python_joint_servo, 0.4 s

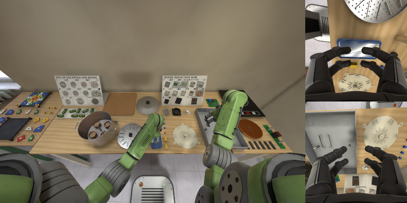R joints 30 -12 77 47 121 147 1, 455 -412 201, 0 0 -100, 0 100 0, 43, tips 18 -30 146, 18 30 146, -18 30 146, -18 -30 146. L joints -34 -18 55 66 132 127 -5, 408 -9 81, 4 3 -100, 99 12 4, 22, tips 19 19 131, 18 -19 131, -18 -19 131, -18 19 131. Torso joints 848. Base. Head 0 49. Camera 110 -2 831, 65 0 -76, 0 -100 0
right.servo_j([0.522, -0.203, 1.340, 0.823, 2.108, 2.565, 0.014])
right.gripper.move(0.043)
right.move_thumb(0.018, -0.030, 0.146)
right.move_index(0.018, 0.030, 0.146)
right.move_middle(-0.018, 0.030, 0.146)
right.move_ring(-0.018, -0.030, 0.146)
left.servo_j([-0.595, -0.319, 0.960, 1.150, 2.300, 2.223, -0.090])
left.gripper.move(0.022)
left.move_thumb(0.019, 0.019, 0.131)
left.move_index(0.018, -0.019, 0.131)
left.move_middle(-0.018, -0.019, 0.131)
left.move_ring(-0.018, 0.019, 0.131)
torso.move(0.848)
base.move(0.000, 0.000, 0.000)
head.move(0.001, 0.861)

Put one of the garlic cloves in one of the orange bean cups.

right.servo_j([0.521, -0.203, 1.344, 0.821, 2.105, 2.568, 0.012])
right.gripper.move(0.044)
left.servo_j([-0.614, -0.357, 1.022, 1.084, 2.342, 2.145, -0.721])
head.move(-0.002, 0.861)
